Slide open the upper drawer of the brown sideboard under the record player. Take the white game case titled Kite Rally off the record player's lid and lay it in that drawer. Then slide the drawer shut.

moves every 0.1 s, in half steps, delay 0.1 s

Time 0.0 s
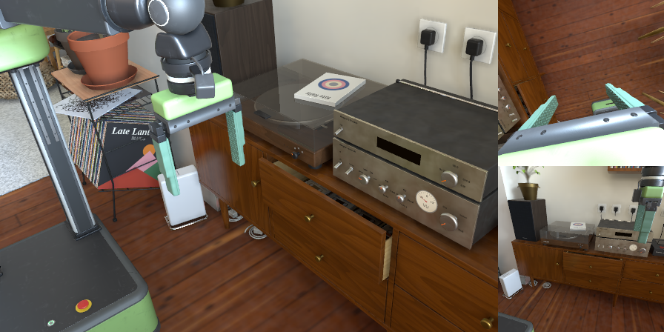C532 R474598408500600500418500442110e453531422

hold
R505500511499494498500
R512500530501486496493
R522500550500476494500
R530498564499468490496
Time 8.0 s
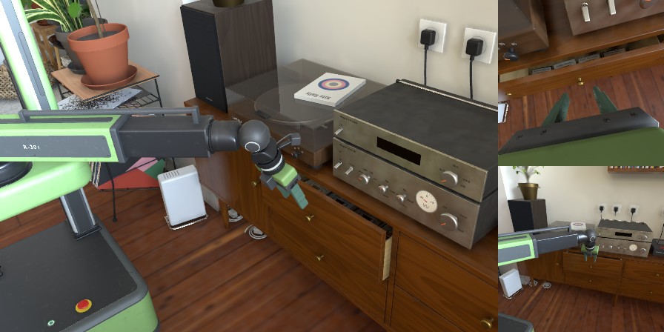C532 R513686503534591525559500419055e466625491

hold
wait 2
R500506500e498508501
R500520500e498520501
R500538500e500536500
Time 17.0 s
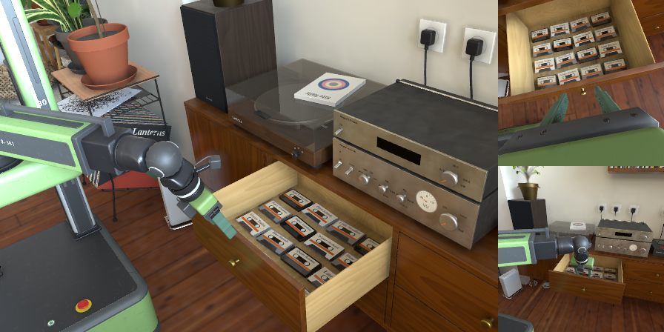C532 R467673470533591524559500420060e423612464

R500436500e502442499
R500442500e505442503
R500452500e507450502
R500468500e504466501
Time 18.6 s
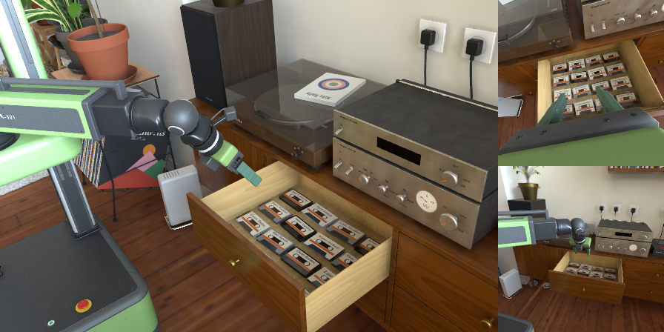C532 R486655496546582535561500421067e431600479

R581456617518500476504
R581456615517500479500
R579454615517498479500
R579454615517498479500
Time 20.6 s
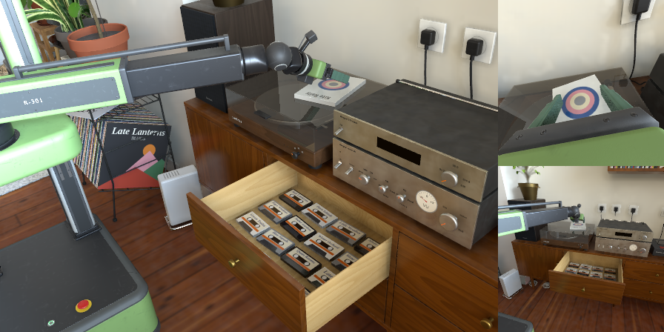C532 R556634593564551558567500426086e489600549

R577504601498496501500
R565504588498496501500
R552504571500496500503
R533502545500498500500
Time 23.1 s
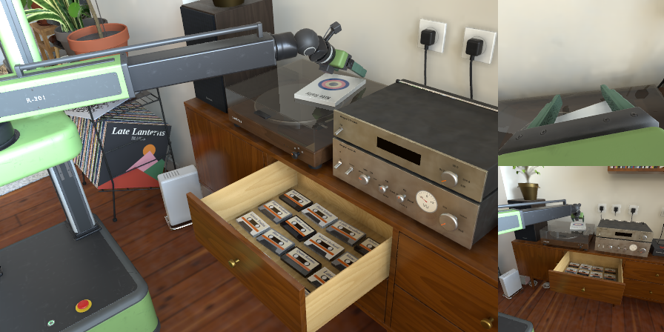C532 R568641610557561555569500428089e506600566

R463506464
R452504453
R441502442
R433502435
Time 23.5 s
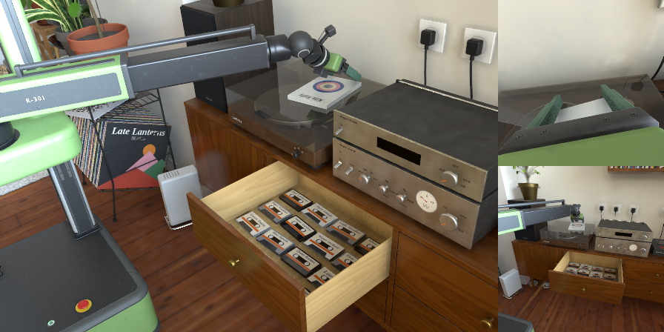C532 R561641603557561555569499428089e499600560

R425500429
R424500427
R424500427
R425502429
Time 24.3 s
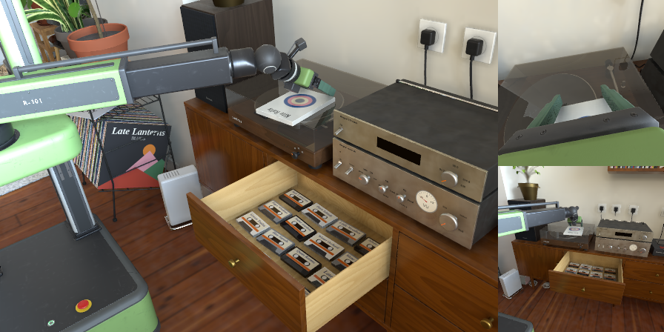C532 R538641580557561555569500428089e475600540

R477502477
hold
hold
hold
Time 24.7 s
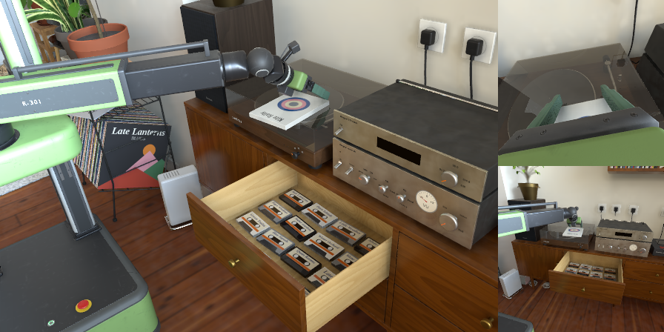C532 R535641578557561555569500428089e472600538

hold
R502486501507500496497
R503470503515502494494
R499458504526506497500
R492454502536508503495
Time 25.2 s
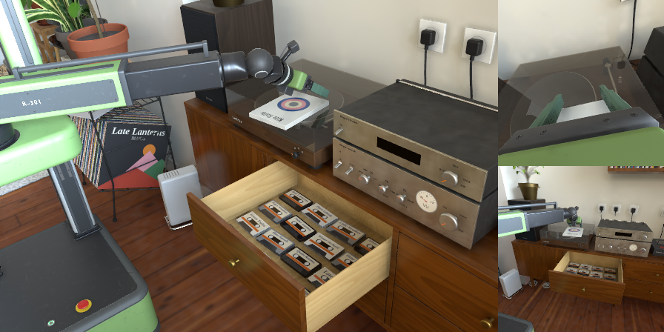C532 R535638578559556558569503427083e471600536

R484454494540510510500
R475454484543512515496
R467456476545514519500
R462456469545514519496
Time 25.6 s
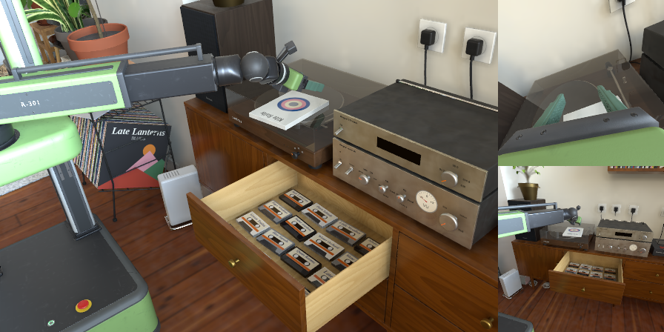C532 R532631576560545566562526426074e467600529

R458458466543514521500
R455458463543514521496
R454458459543514521500
R453458457543512521496
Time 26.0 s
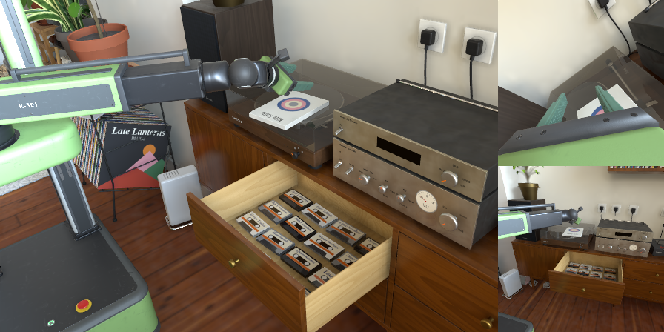C532 R524624570560535571552551431066e459600521

R453458455541512522500
R453460455542512524496
R452460453542514524500
R454458452542514524496
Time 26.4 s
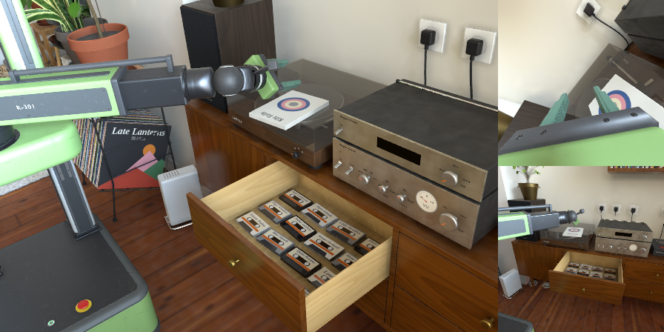C532 R516618562562526574539572443058e450600513

R454458452541512522500
R453458450543512521496
R453460450543512521500
R453460449543512521495
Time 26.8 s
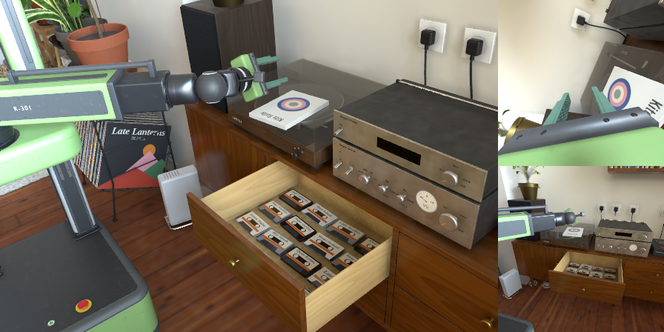C532 R509611554565516575524588460050e440600506

R453460450543512521500
R455460448541512522497
R457462449541512522500
R460466451539512521500
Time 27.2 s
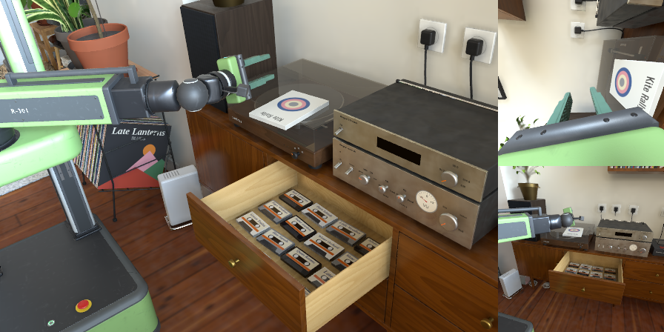C532 R501605546569506573510598482042e430601500

R464470458534510518500
R472476466529508515500
R482484478
R491492490509502504497
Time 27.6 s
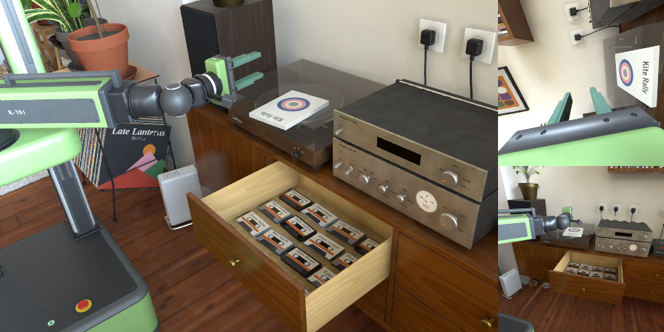C532 R496601540572500570501600499042e423601497

hold
hold
R502498499500500500500
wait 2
R500500500
hold
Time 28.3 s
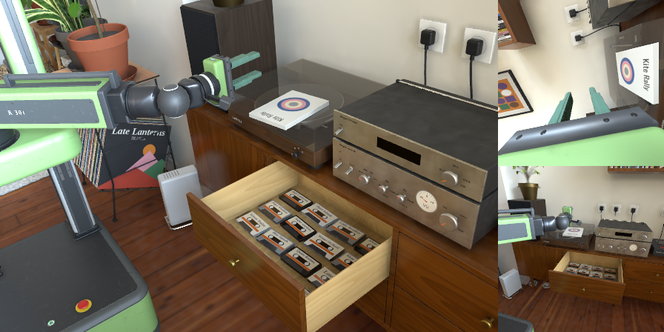C532 R496600539572500569500600500039e423601497

hold
R500502500
R500510500e500510500
R500524500e500524500
R500540500e500540500
R500554500e500550500
R499566498e500556500
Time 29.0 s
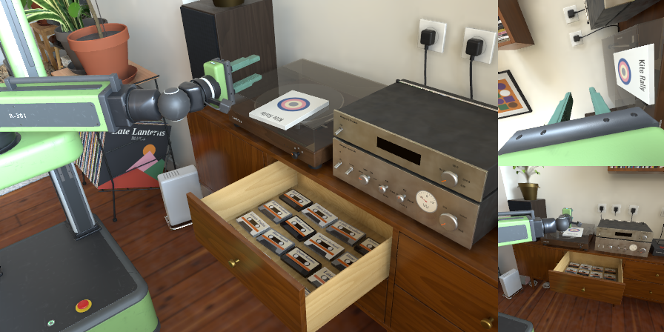C532 R496605539572500569500600500039e423606497

R499570498e500558500
R500570500e500558500
R500566500e500558500
R500564500e500558500
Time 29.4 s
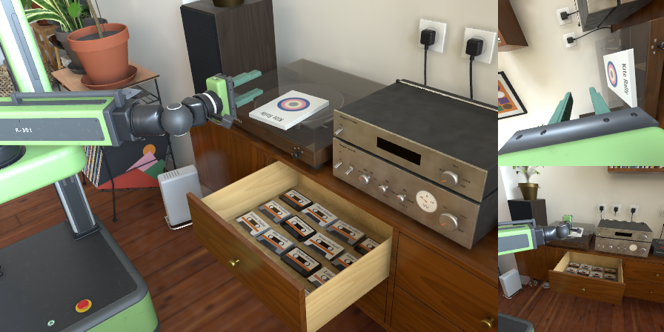C532 R495615539572501569499600499039e423616497

R500562500e500558500
R500564500e500558500
R500564500e500558500
R500564500e500558500
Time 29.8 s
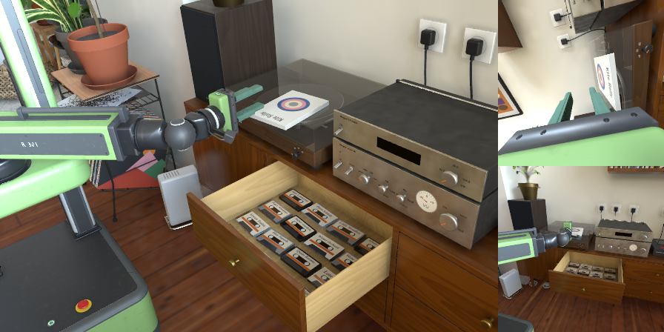C532 R495625539572501569499600499039e423626497

R500564500e500558500
R500562500e500558500
R500562500e500558500
R500556500e500558500
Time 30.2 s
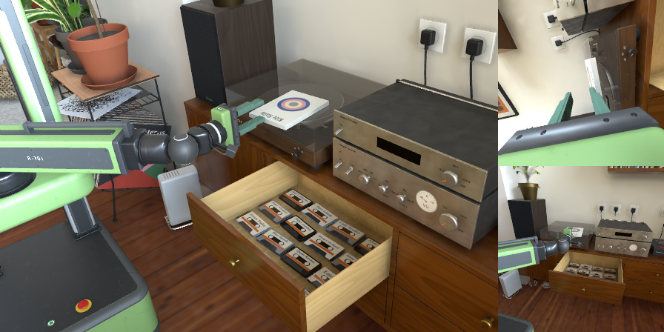C532 R495636539572501569499600499039e423636497

R500546500e500554500
R500532500e500538500
hold
hold
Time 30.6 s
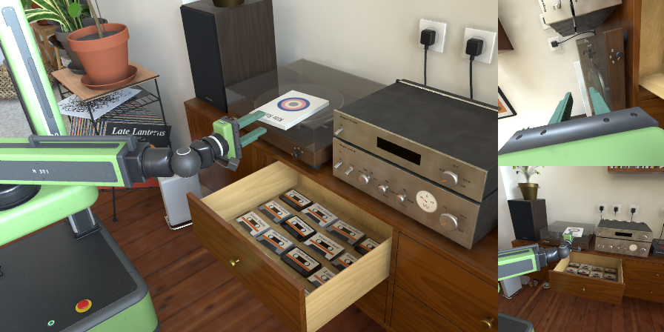C532 R495643539572500569500600500039e423643497

hold
hold
R516500514500502500497
R533500528500504500500
R543500538500506500497
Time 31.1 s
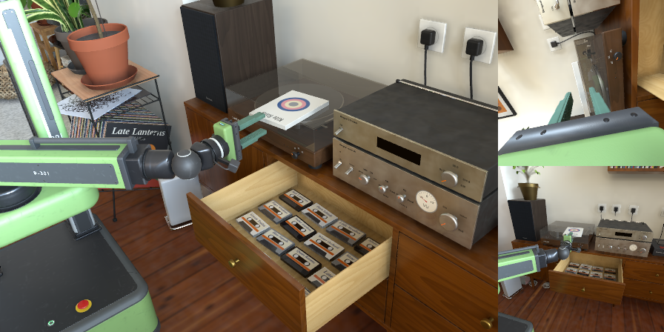C532 R497643540572500569500600500036e424643499

R544500540500506500496
R538500533
R528500528
R517500516500502500500
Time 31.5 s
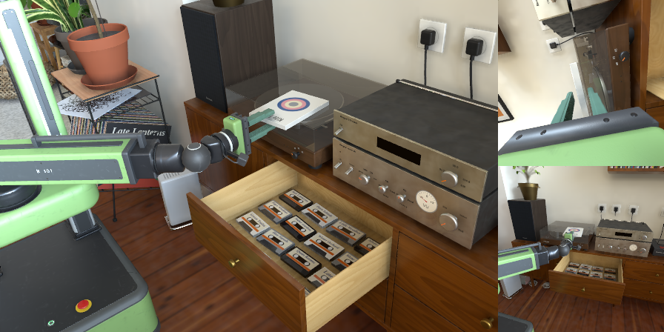C532 R504643546574500567500600500032e430643505

hold
hold
R502498499500500500495
hold
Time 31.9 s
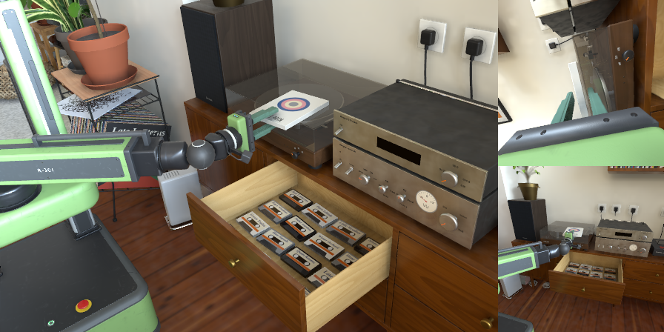C532 R505643548575500567500600500032e430643506

R502500499500500500495
R499500498
R500500500500500500495
hold
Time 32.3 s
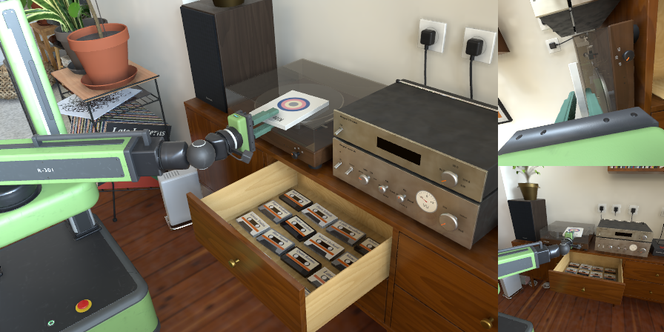C532 R505643548575500567500600500023e430643506

R500500500500500500495
hold
R500498500500500500496
hold
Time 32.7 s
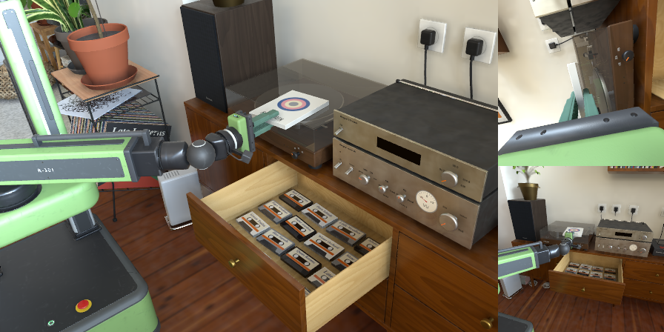C532 R505643548575500567500600500014e430643506

R500498500500500500496
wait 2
R494486491503500497500
R488476480507500494500
R478474456509500494500
R467478432509502495500
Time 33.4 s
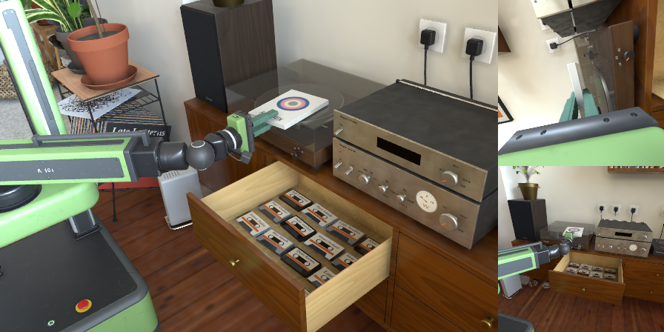C532 R504642546575498567502600502014e429643503

R457482404510502499500
R451484387511502501500
R449488375509504504500
R452494370508506506500
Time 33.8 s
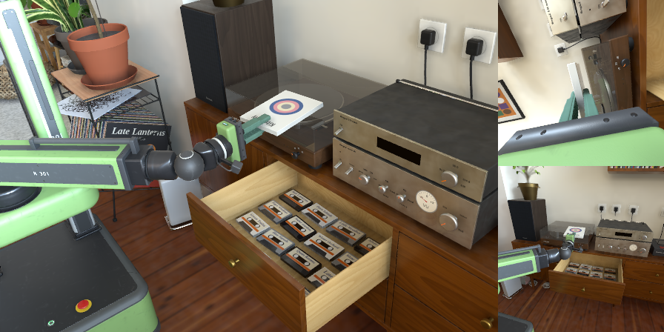C532 R497639531575494566502600507014e421643490

R460504368506510509500
R472516367506514513500
R493532374505522519500
R512546383502530524500
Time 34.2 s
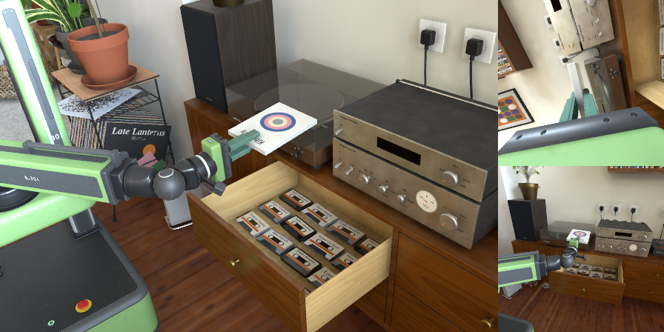C532 R491641509579497561496599510014e414643476

R529552401501536527500
R538556417499540527500
R542558433499540527500
R541558443499540527500
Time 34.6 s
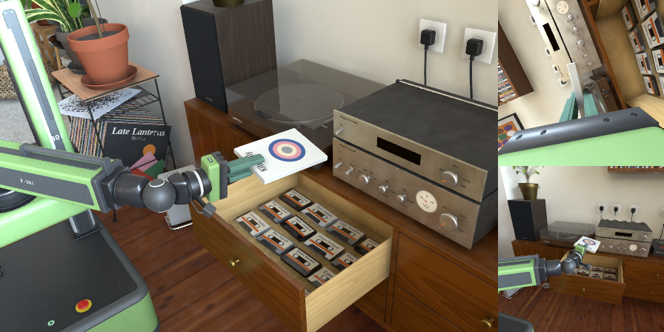C532 R495650493589510544483598512014e413643474

R536558451499540527500
R532558456499542525500
R527554462499542525500
R522552465498542523500
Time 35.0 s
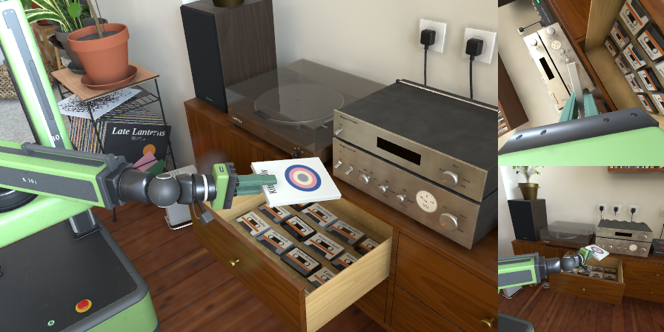C532 R501660484594525523471594517014e415643479

R515550473498542523500
R511548478498542523500
R509544489498542521500
R507542496498542521500
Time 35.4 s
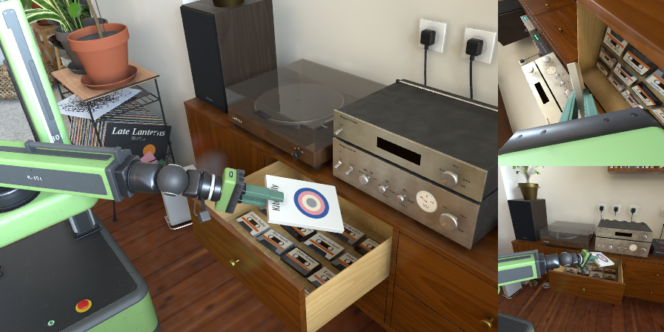C532 R504669480592539499462589524014e418643488

R506538500499542519500
R505534505499544519500
R508530506496544518500
R508526506495544518500
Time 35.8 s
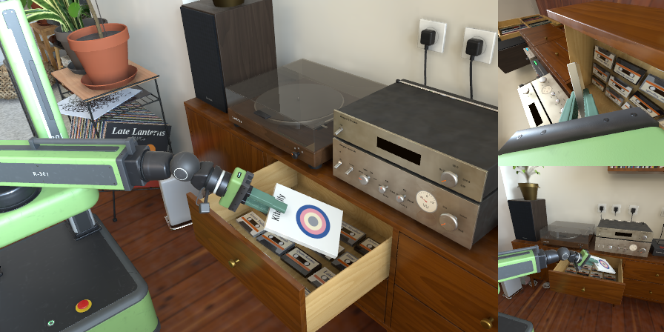C532 R504677480583550477458585533014e425643501

R508522506494544516500
R505520505494544516500
R506516507492544515500
R504514507492544515500
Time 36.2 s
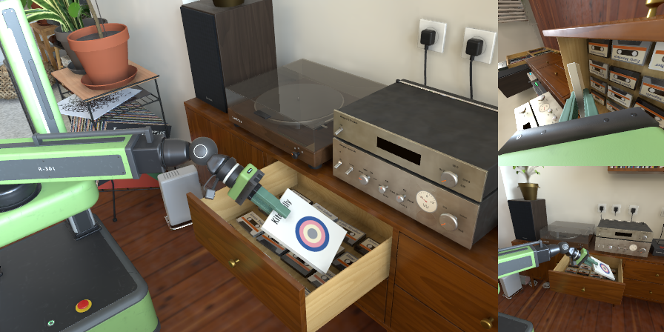C532 R506681481569558456459581541014e436643513

R502508508491540513500
R502506508491536513500
R500504508492530510500
R500502508496524507500
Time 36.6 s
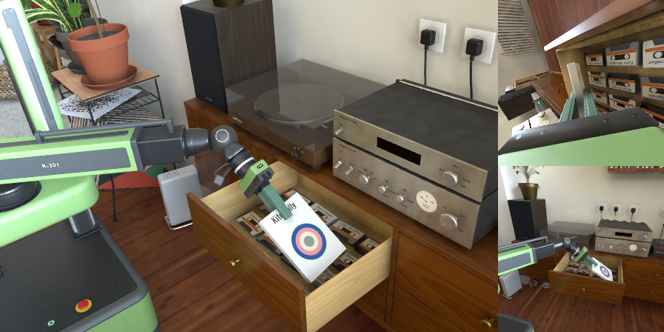C532 R506683482551560439462580547014e448643523

R499500504497516503500
hold
hold
hold
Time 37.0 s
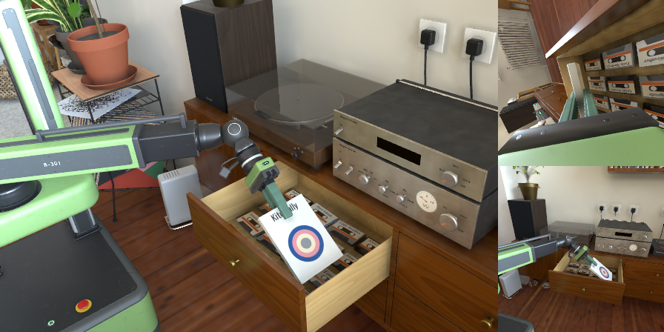C532 R506684482544561434464579549014e452643525

hold
R502504499e498508501
R502516499e498520501
R500534500e498536501
R500550500e500548500
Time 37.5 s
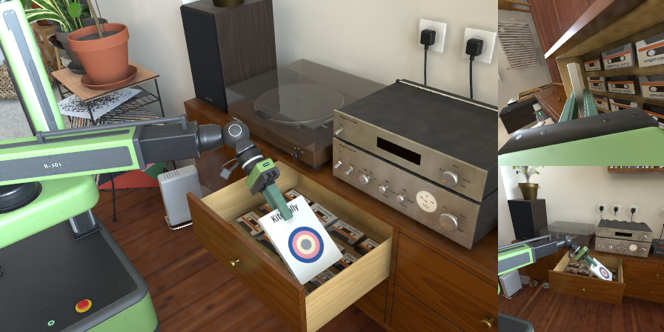C532 R506686482544561434464579549014e452645525

R500562500e501556498
R500568500e501558498
R500562500e500558500
R500550500e497556503
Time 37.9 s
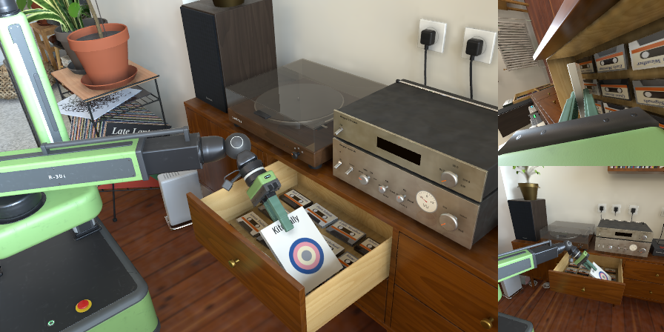C532 R506696482543562434464579550014e452655525

hold
hold
hold
R500502500
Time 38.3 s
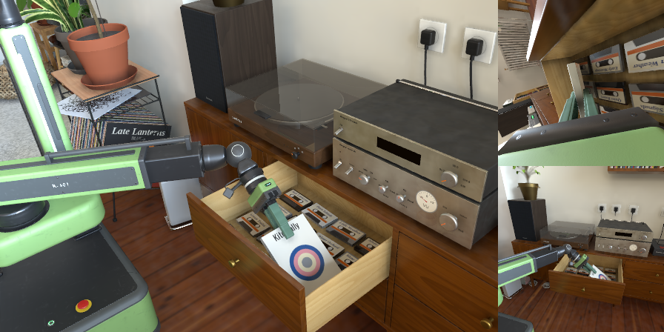C532 R506700482544560433464580548014e452660526

hold
hold
R500504500500500500526
hold
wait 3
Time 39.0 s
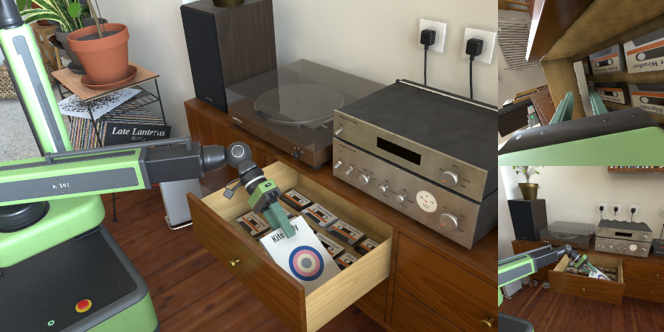C532 R506700482544560433464580548040e452660526

hold
R497506505505500503503
R489518513510498506500
R483534523517498510504
